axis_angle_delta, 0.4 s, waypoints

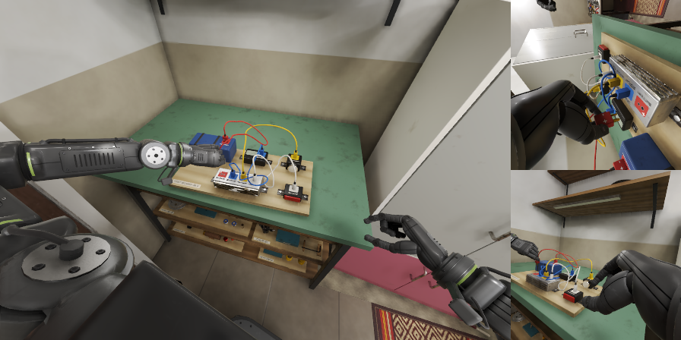R 410 -83 161, 6 79 -61, 76 35 54, 11, tips 13 22 105, 13 56 105, 6 36 62, -8 34 56, -18 33 50. L 464 359 130, 78 18 -60, -25 97 -4, 7, tips 13 -25 104, 14 -51 105, 6 -38 52, -8 -36 47, -18 -35 43. Base. Head 29 46. Camera 122 39 544, 61 34 -72, 48 -88 0

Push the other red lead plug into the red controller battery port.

right position: 0.1 0.0 0.0; rotation: -0.19 0.41 -0.89 0.3; gripper: 1.1; thumb: 0.0 0.0 0.0; index: 0.0 0.0 0.0; middle: 0.0 0.0 0.0; little: 0.0 0.0 0.0
left position: -0.4 -0.5 -3.4; rotation: 0.77 -0.33 -0.54 2.1; gripper: 0.0; thumb: 0.3 -1.3 -0.4; index: 0.1 1.2 -0.4; middle: 0.0 0.0 0.1; ring: 0.0 0.0 0.0; little: 0.1 0.1 0.1
base: -0.1 0.0 0.0
